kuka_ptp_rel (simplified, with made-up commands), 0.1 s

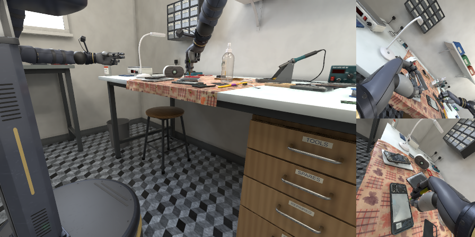R joints 71 55 -100 93 99 -17 -29, 563 -194 832, 15 16 -98, 60 77 22, 4, tips 15 37 124, 24 58 126, 6 53 125, -10 41 61, -22 40 55. L joints -17 27 7 103 121 -36 -4, 471 230 904, 29 -96 0, -96 -29 0, 35, tips 15 -22 124, 24 -72 125, 6 -72 125, -10 -40 66, -22 -39 59. Torso joints 703. Base. Camera -222 -693 856, 77 56 -29, 59 -81 0

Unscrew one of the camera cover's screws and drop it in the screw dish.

R: PTP_REL {A1 0.09, A2 0.99, A3 -0.77, A4 1.78, A5 -12.63, A6 1.34, A7 13.91}
R: GRIP(0.0)
R: SET_thumb({thumb_x 0.2, thumb_y -1.2, thumb_z 0.1})
R: SET_index({index_x 0.3, index_y 1.0, index_z -0.5})
R: SET_middle({middle_x -0.1, middle_y 1.2, middle_z 0.1})
L: PTP_REL {A1 -0.04, A2 0.01, A3 -0.01, A4 0.08, A5 -0.03, A6 0.05, A7 0.02}
L: GRIP(34.6)
